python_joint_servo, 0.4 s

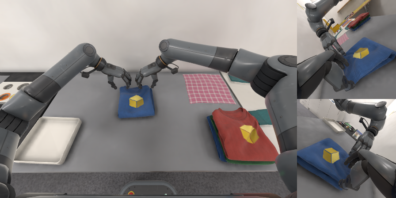R joints 81 44 -78 80 126 -54 -55, 600 11 841, -2 10 -100, -7 99 10, 48, tips 17 15 124, 27 80 125, 6 80 124, -16 80 121. L joints 45 52 -33 93 100 -75 -50, 593 147 842, 1 -11 -99, -8 99 -11, 49, tips 17 -14 124, 26 -79 125, 6 -80 125, -16 -80 121. Torso joints 541. Base. Head 0 50. Camera 128 1 1291, 64 0 -77, 0 -100 0
right.servo_j([1.418, 0.765, -1.356, 1.405, 2.193, -0.949, -0.956])
right.gripper.move(0.048)
right.move_thumb(0.017, 0.015, 0.124)
right.move_index(0.027, 0.080, 0.125)
right.move_middle(0.006, 0.080, 0.124)
right.move_ring(-0.016, 0.080, 0.121)
left.servo_j([0.790, 0.905, -0.582, 1.622, 1.738, -1.306, -0.865])
left.gripper.move(0.049)
left.move_thumb(0.017, -0.014, 0.124)
left.move_index(0.026, -0.079, 0.125)
left.move_middle(0.006, -0.080, 0.125)
left.move_ring(-0.016, -0.080, 0.121)
torso.move(0.541)
base.move(0.000, 0.000, 0.000)
head.move(0.001, 0.873)

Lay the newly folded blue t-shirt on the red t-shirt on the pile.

right.servo_j([1.419, 0.755, -1.357, 1.390, 2.189, -0.959, -0.959])
right.gripper.move(0.050)
right.move_thumb(0.017, 0.013, 0.123)
right.move_index(0.027, 0.080, 0.124)
left.servo_j([0.786, 0.904, -0.582, 1.623, 1.736, -1.303, -0.867])
left.move_ring(-0.015, -0.080, 0.121)
head.move(0.001, 0.871)
